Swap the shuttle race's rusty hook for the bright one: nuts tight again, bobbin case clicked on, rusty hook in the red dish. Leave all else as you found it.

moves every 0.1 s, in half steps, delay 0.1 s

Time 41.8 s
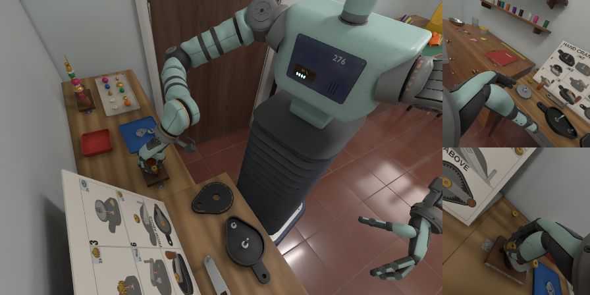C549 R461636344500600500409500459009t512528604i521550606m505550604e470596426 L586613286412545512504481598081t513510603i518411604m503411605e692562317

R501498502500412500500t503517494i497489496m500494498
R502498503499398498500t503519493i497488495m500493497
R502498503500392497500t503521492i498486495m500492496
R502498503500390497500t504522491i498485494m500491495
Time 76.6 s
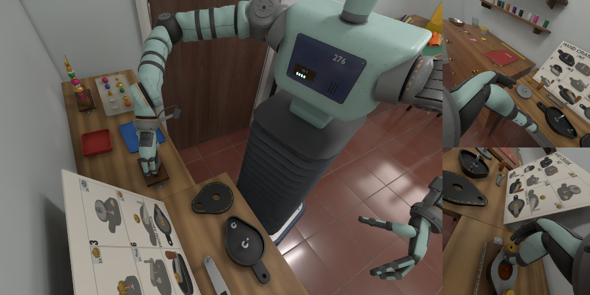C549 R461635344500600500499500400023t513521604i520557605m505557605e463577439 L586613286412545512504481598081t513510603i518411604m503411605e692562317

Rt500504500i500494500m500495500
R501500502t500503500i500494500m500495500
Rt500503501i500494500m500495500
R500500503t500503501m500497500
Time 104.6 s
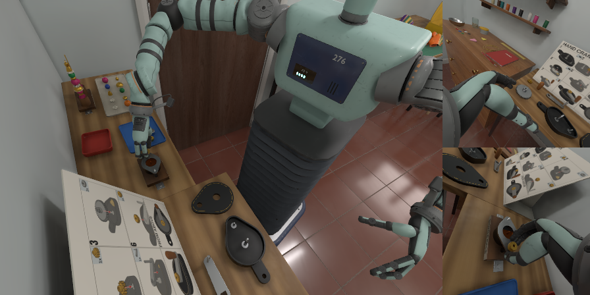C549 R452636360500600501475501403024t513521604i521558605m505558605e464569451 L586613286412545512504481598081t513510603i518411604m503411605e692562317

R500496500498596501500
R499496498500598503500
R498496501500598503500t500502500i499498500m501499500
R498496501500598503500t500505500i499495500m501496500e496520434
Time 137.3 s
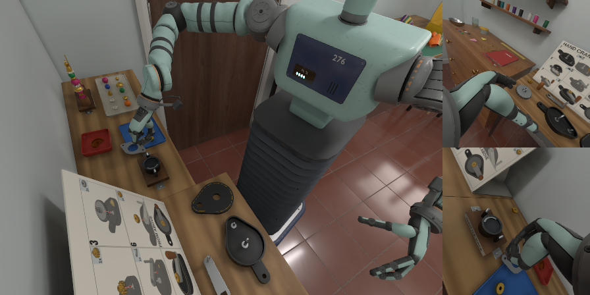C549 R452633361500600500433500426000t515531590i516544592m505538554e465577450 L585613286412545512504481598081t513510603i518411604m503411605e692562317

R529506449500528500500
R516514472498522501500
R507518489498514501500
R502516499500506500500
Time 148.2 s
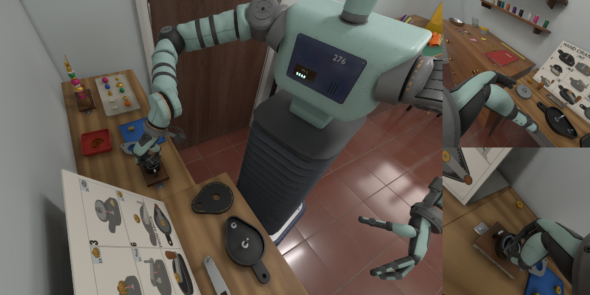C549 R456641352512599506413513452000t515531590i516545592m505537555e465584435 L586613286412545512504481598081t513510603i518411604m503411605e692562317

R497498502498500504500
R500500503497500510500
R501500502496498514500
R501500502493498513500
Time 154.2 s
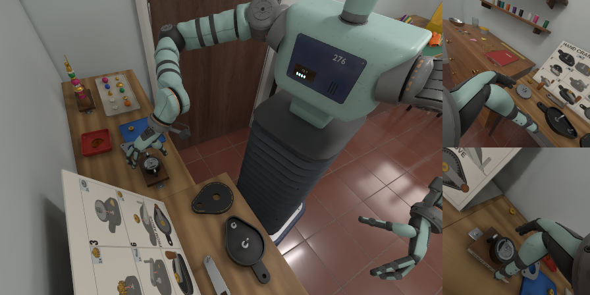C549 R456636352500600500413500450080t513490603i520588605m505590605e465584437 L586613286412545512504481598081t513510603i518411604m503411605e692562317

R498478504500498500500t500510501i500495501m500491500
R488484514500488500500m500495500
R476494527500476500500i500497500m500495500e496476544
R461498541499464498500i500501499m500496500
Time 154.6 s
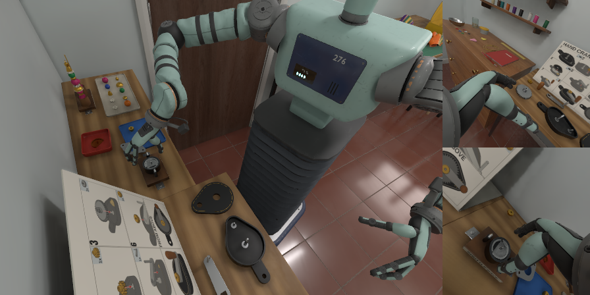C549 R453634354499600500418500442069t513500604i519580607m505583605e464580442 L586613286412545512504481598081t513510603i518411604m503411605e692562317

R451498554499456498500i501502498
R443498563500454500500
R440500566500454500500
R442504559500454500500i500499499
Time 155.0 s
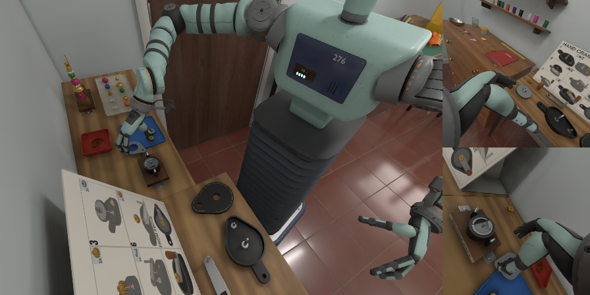C549 R441634367500600500443501418068t513500604i520581605m505579605e466572457 L586613286412545512504482598081t513510603i518411604m503411605e692562317

R450512550500454500500i500498500
R471526531498458501500
R489534512498464501500
R498528504500474500500
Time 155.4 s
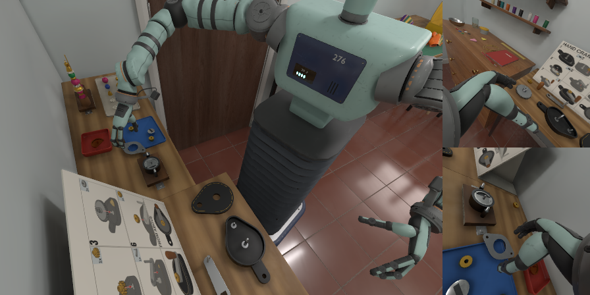C549 R433640374500600500470500404067t513500604i520580605m505579605e467572460 L586613286412545512504481598081t513510603i518411604m503411605e692562317

R501516502500484500500
R503506500500492503500
hold
hold
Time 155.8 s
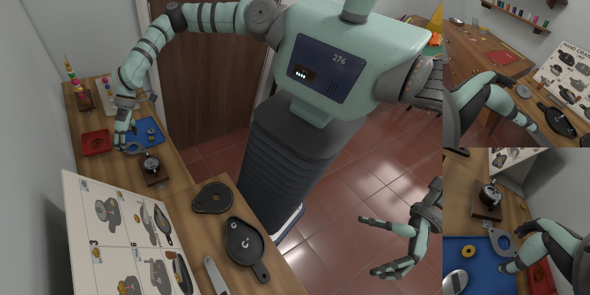C549 R433643374499600500478500402067t513500604i520579605m505579605e467575459 L586613286412545512504481598081t513510603i518411604m503411605e692562317

R512502493502496499500
R522508485502492499500
R517514489500494500500
R508516497
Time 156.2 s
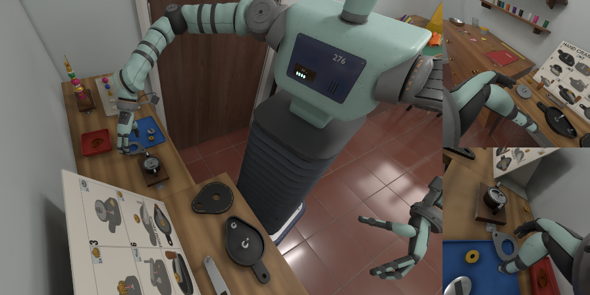C549 R436644372500600500481500402067t513500604i520579605m505579605e467576458 L586613286412545512504481598081t513510603i518411604m503411605e692562317

R503514500
R501508502
R500502503
hold
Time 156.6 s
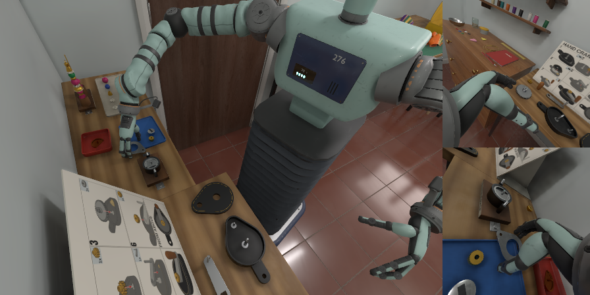C549 R436647372500600500482500402067t513500604i520579605m505579605e467578457 L586613286412545512504481598081t513510603i518411604m503411605e692562317

hold
Rt500505500i500497500m500497500
Rt500510500i500491500m500491500
Rt500512500i500488500m500488500
Rt500506500i500489500m500489500
Rt500502500i499500500m501500500
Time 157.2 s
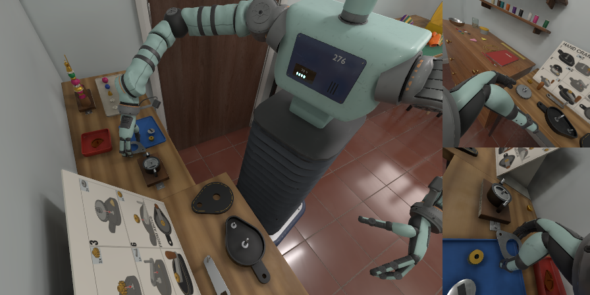C549 R436647372500600500482500402053t513506604i520572605m505572605e467578457 L586613286412545512504481598081t513510603i518411604m503411605e692562317

Rt500508500i499500500m500500499
Rt500514500i499499500m500499499
Rt500514499i500496500m500495499
Rt500511500i500494500
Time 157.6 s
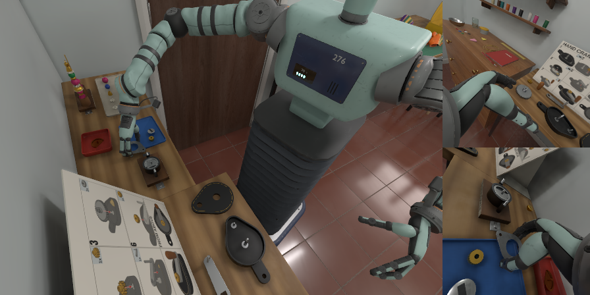C549 R436647372500600500482500402053t513508604i520573605m505574605e467578457 L586613286412545512504481598081t513510603i518411604m503411605e692562317

Rt501511499m500493499
hold
hold
R501494502
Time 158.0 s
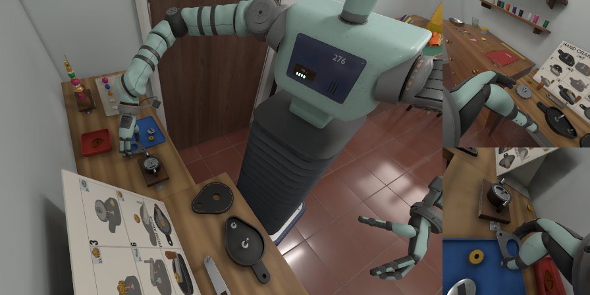C549 R436647372500600500482500402052t513508604i520572605m505573605e467578457 L586613286412545512504481598081t513510603i518411604m503411605e692562317

R501490502
R501482502
R501476502500502500500
R503468500500512500500
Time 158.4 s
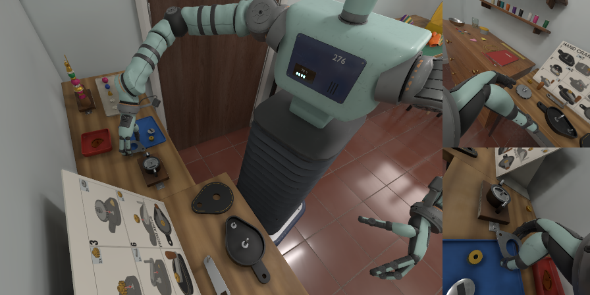C549 R436645372500600500481500402052t513508604i520572605m505573605e467576458 L586613286412545512504481598081t513510603i518411604m503411605e692562317

R504462499500524500500
R513456490500536500500
R525456477500544500500
R543472461500548500500
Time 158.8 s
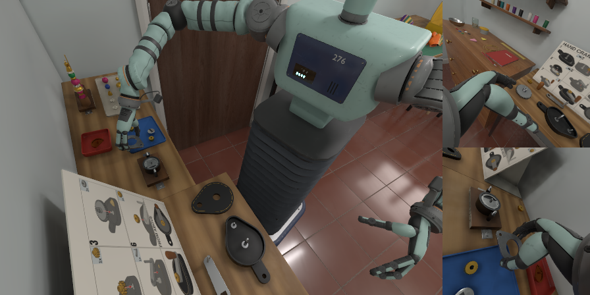C549 R438637370500600501461500408052t513508604i520572605m505573605e466571459 L586613286412545512504482598081t513510603i518411604m503411605e692562317

R556488445499550498500
R558494441499550498500
R554496446500548500500
R546498455500542500500
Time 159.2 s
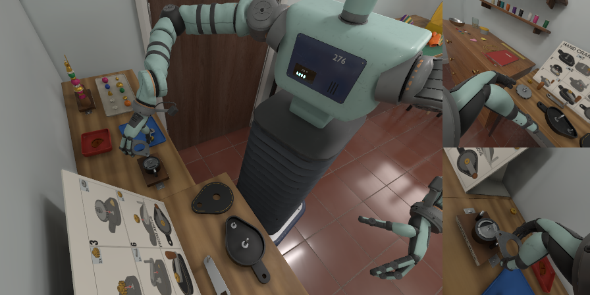C549 R449635359500600500430501428052t513508604i520572605m505573605e464578447 L586613286412545512504481598081t513510603i518411604m503411605e692562317

R537496466500536500500
R527496479498526501500
R516496488498518501500
R509500495
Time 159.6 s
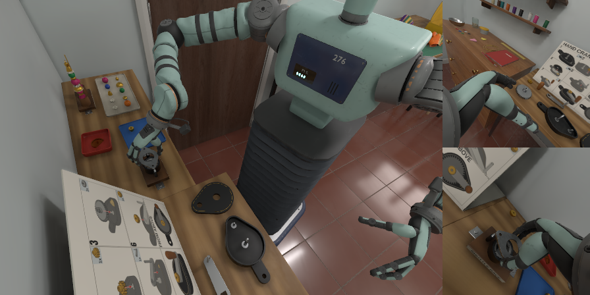C549 R456635352500600500416500446052t513508604i520572605m505573605e464581439 L586613286412545512504481598081t513510603i518411604m503411605e692562317

R503504500
hold
hold
hold
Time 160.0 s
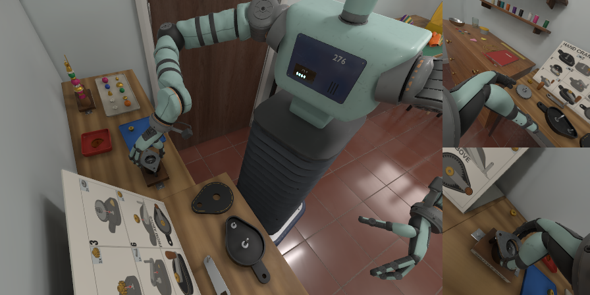C549 R457636351500600500414500449052t513508604i520572605m505573605e465583437 L586613286412545512504481598081t513510603i518411604m503411605e692562317

R500498503
R500500503
R500500503
R500502503
R500504503
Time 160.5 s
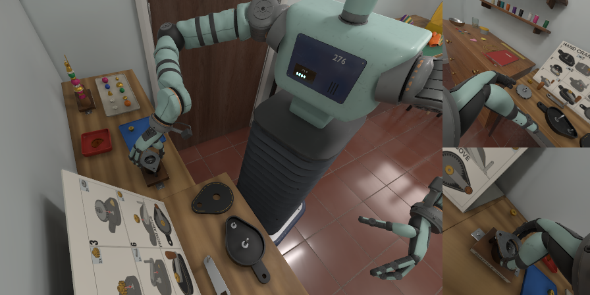C549 R457636351500600500414500449052t513508604i520572605m505573605e465583437 L586613286412545512504481598081t513510603i518411604m503411605e692562317

R501506502
R502506503
R502506503e499498498
R501506502
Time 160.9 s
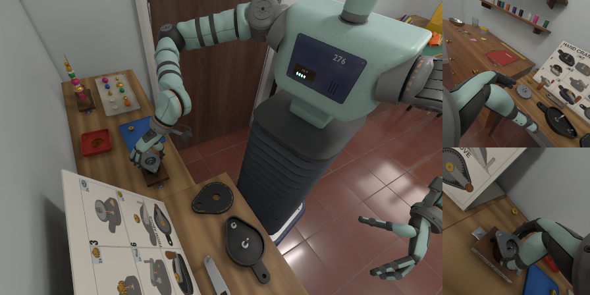C549 R457638351500600500414500449052t513508604i520572605m505573605e465583437 L586613286412545512504481598081t513510603i518411604m503411605e692562317

R498502501t500509500i499496500m500495500
Rt500503500i500499500m500498500
Rt500499500i500501500m500501500
Rt500499500i500502500
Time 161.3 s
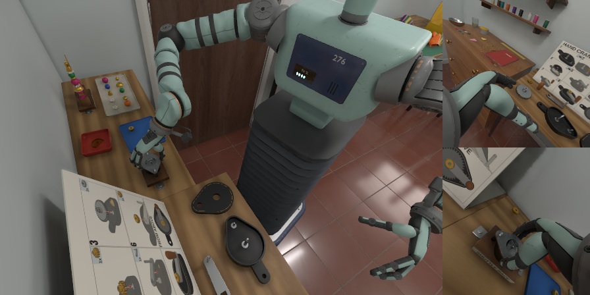C549 R457639351500600500414500449053t513507605i520573605m505573605e465583437 L586613286412545512504481598081t513510603i518411604m503411605e692562317

Rt500498500i500502500m500502500
R501496502t500498500i500503500m500503500
Rt500493500i500505500m500506500
Rt500494500m500504500
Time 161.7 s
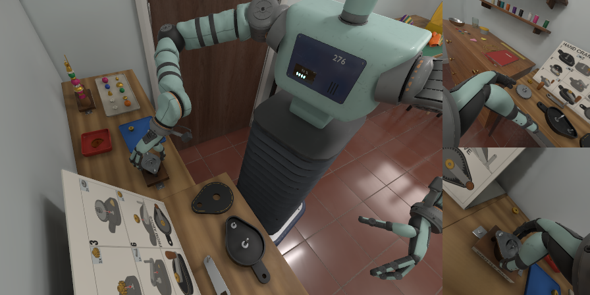C549 R457639351500600500414500449057t513505604i520575605m505576605e465583437 L586613286412545512504481598081t513510603i518411604m503411605e692562317

Rm500502500
hold
R501490502
R501480504t500502500i500499500m500498500
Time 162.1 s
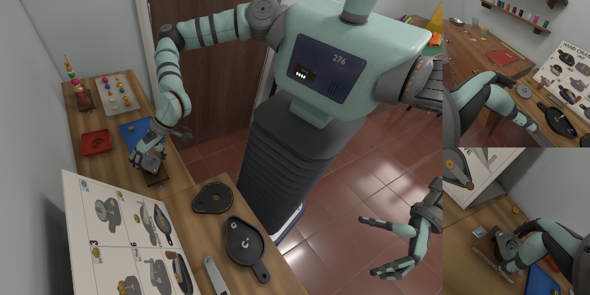C549 R457639351500600500414500449067t513500605i520579605m505579605e465583437 L586613286412545512504481598081t513510603i518411604m503411605e692562317

R498474514t500507500i500493500m500492500
R496474527t500512500i500488500m500488500
R490482549500498500500t499512500i500489500m500488500
R486492570t499511500i500489500m500488500
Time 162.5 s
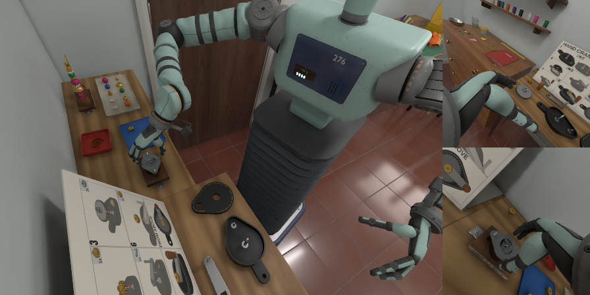C549 R456634355500600500414500449051t513507605i520571606m505571605e464579443 L586613286412545512504481598081t513510603i518411604m503411605e692562317

R485498586t500510500i500495500m500495500
R482498596502498499500t500503500i500495500m500495500
R482500593t500503500i500496500m500497500
R485504584t500500499i500498500m500499500
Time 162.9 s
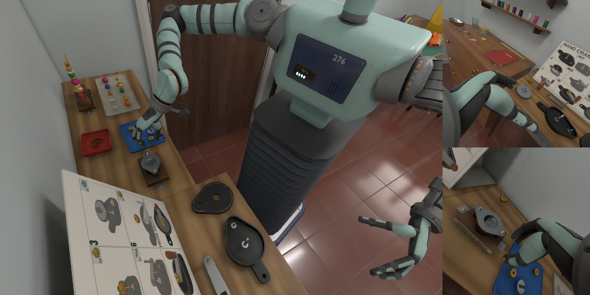C549 R453634372500600500415500448034t513517605i520563606m505563605e466574457 L586613286412545512504481598081t513510603i518411604m503411605e692562317

R489516557500498500500t500506499i499496499m500497499
R495532529t500502500i500499500m500499500
R499530511t500503500i500498500m500498500
R500518503t500499500i500500501m500500501
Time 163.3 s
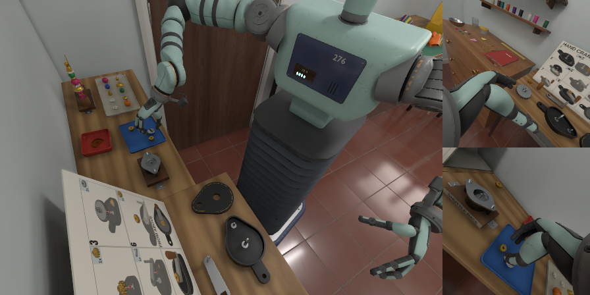C549 R450638385500600500415500447027t513520604i520559605m505560605e469569468 L586613286412545512504481598081t513510603i518411604m503411605e692562317

R501508502
R501500502t500499500
hold
Ri500500499
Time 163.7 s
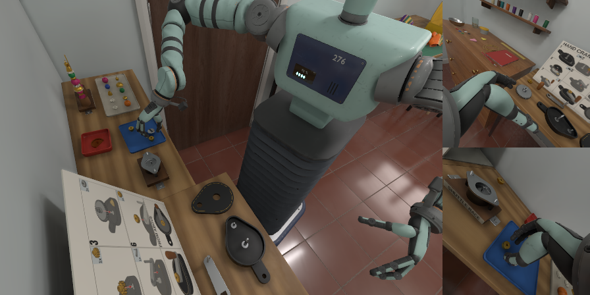C549 R450641385500600500415500447028t513519604i520560606m505560606e469571467 L586613286412545512504481598081t513510603i518411604m503411605e692562317

hold
hold
R497502492
R493508488
R495514491
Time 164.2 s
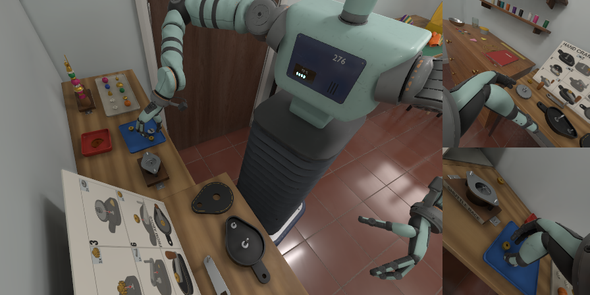C549 R450642384500600500415500447028t513519604i520559605m505560606e469572467 L586613286412545512504481598081t513510603i518411604m503411605e691562317

R500516497t500502500i500498500m500496499
R501512502t500504500i500496500m500494499
R501506502
R501502502t500504500i500496500m500496500
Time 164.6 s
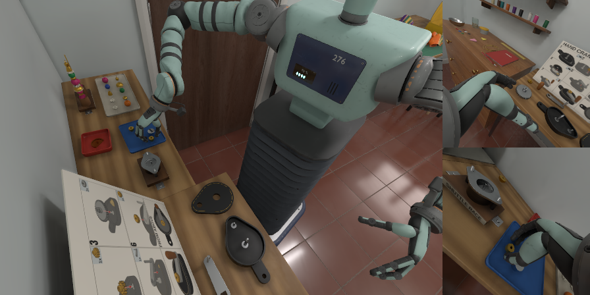C549 R449645383500600500415500447024t513520604i520558605m505557605e469575465 L586613286412545512504481598081t513510603i518411604m503411605e692562317

Rt500503500i500496500m500496500
R501500502t500503500i500496500m500496500
Rt500503500i500496500m500496500
Rt500503500i500496500m500496500
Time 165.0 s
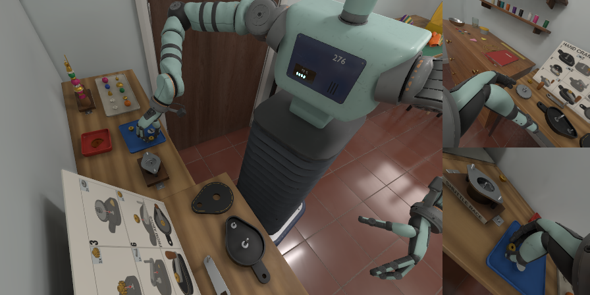C549 R449646383500600500415500447016t513524604i520553605m505552605e469575465 L586613286412545512504481598081t513510603i518411604m503411605e692562317

Rt500499500i500496500m500501500
Rt500503499i500500499m500499499
Rt501508498i499498499m500497498
Ri499499499m500497499
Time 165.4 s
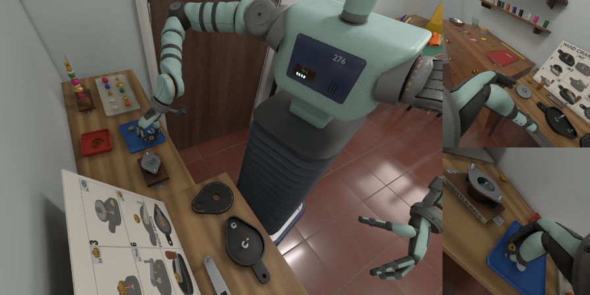C549 R449646383500600500415500447013t513524604i520550605m505551605e469575465 L586613286412545512504481598081t513510603i518411604m503411605e691562317

Rt500508498i499497499m500496499
hold
Rt500508498i500496499m499495498
hold
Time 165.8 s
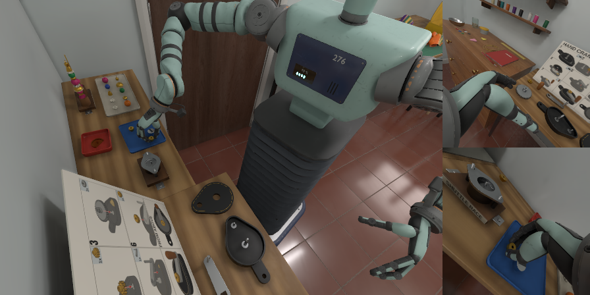C549 R449646383500600500415500447012t513526604i520551605m506551605e469575465 L586613286412545512504481598081t513510603i518411604m503411605e691562317

hold
R501494502
R501490502
R501484502
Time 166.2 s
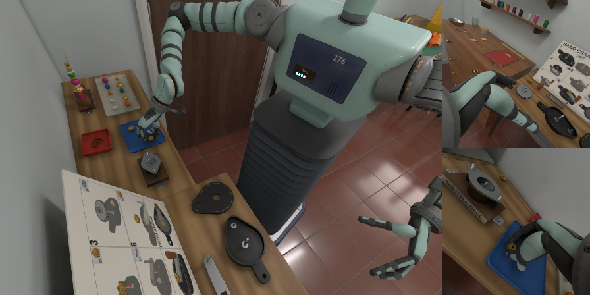C549 R449646383500600500415500447011t513526604i520550605m505550605e469575465 L586613286412545512504481598081t513510603i518411604m503411605e691562317

R501478502499496498500
R501474502500478500500
R501470502500456500500
R502462499499434498500e504442517
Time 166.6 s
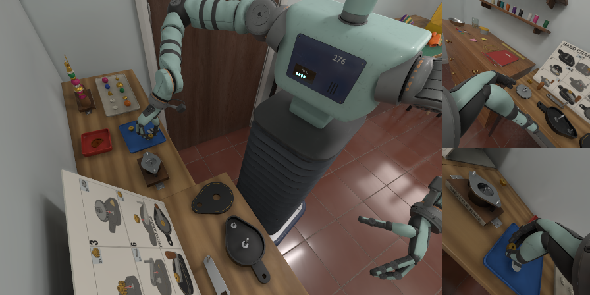C549 R449642383500600500419500441011t513526604i520550605m505550605e469572467 L586613286412545512504481598081t513510603i518411604m503411605e692562317

R502454496499418498500t500509497i499496499
R507460477500412500500t500511497m500494498
R512472454498412501500t500512496i499495498
R515484442497410500500
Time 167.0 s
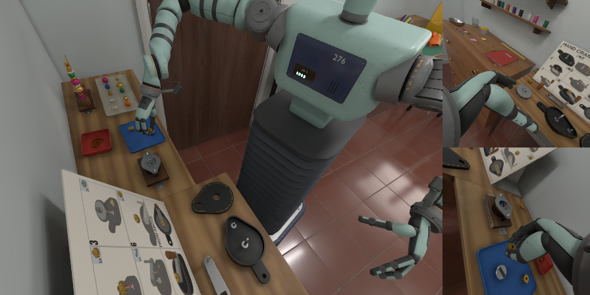C549 R450634379500600501473501404011t513527604i520550605m505550605e468561466 L586613286412545512504482598081t513510603i518411604m503411605e692562317

R517492438499410498500i499494498m500493497
R521494437499408498500
R523494439497408500500
R521496440497410500500
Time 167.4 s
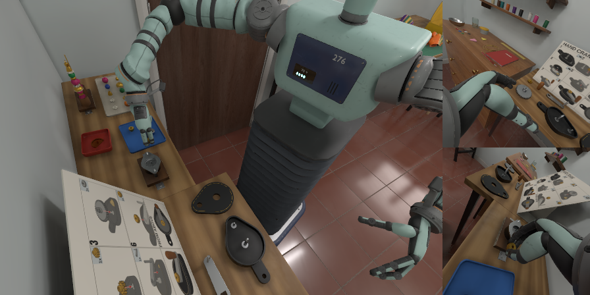C549 R453633367500600501532501405010t513527604i520550605m505550605e464569454 L586613286412545512504481598081t513510603i518411604m503411605e691562317

R521496440500410500500
R522498441501410502500
R520498445500412503500
R515496455500422503500
